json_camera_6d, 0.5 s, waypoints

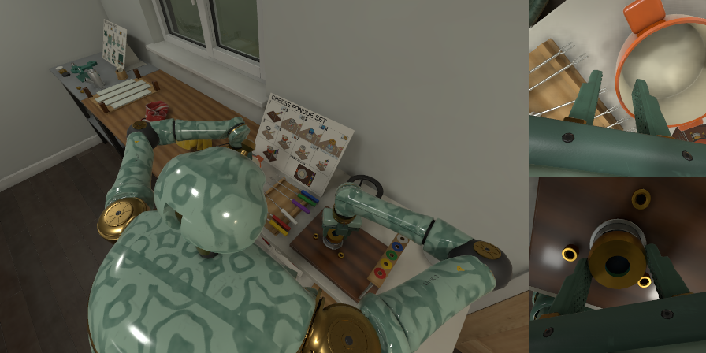R 241 196 823, 3 65 76, 99 9 -11, 58. L -88 -17 970, 4 67 74, -3 -74 67, 34. Base. Camera 824, -4 -66 -75
{"right": {"position": [0.241, 0.196, 0.823], "rotation": [0.140, -0.755, 0.640, 0.990, 0.086, -0.115], "gripper": 0.058}, "left": {"position": [-0.088, -0.017, 0.970], "rotation": [-0.999, 0.050, 0.004, -0.035, -0.737, 0.675], "gripper": 0.034}, "base": [0.000, 0.000, 0.000]}

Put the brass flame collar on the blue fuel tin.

{"right": {"position": [0.241, 0.203, 0.832], "rotation": [0.140, -0.755, 0.640, 0.990, 0.086, -0.115], "gripper": 0.048}, "left": {"position": [-0.088, -0.017, 0.970], "rotation": [-0.999, 0.050, 0.004, -0.035, -0.737, 0.675], "gripper": 0.034}, "base": [0.000, 0.000, 0.000]}
